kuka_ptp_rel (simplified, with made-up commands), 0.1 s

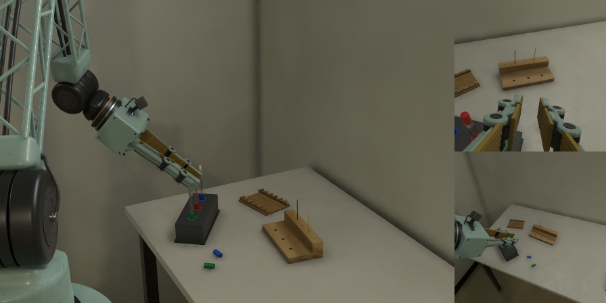R joints 22 46 118 -71 53 -19, 529 -479 192, -36 -67 -65, -87 49 -2, 26. Torso joints 161. Base. Camera -929 69 895, 84 -38 -38, -42 -91 -3

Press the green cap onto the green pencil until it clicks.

PTP_REL {A1 1.19, A2 0.03, A3 2.04, A4 -1.40, A5 -2.17, A6 1.89}
